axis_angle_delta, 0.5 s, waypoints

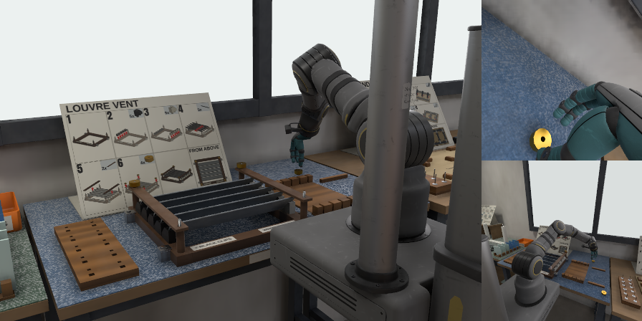R 621 -229 44, 0 0 -100, 94 -35 0, 38, tips 13 14 105, 20 65 105, 5 65 105. Base. Camera -466 625 421, 83 -49 -26, -51 -86 -1

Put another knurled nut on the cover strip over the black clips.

position: -0.1 -0.1 -2.7; rotation: -0.48 -0.87 -0.10 0.2; gripper: 3.9; thumb: 0.0 0.0 0.0; index: 0.0 -0.1 0.0; middle: 0.0 -0.1 0.0
base: 0.0 0.0 0.0
